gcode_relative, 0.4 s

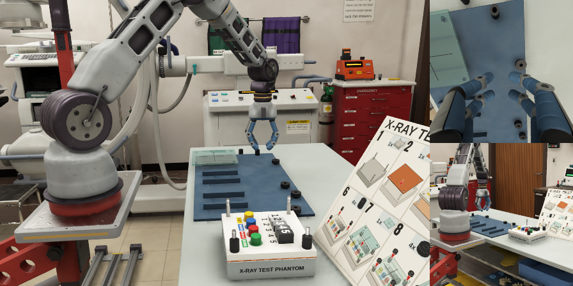R 764 355 87, 0 0 -100, 99 -13 0, 26, tips 18 -21 147, 18 21 147, -18 21 147, -18 -21 147. Base. Camera 540 -774 405, 5 96 -26, 100 -6 -3

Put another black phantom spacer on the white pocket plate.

G91 G1 X4.4 Y89.5 Z-13.1 A0.2 B0.0 C-2.2 S25.6
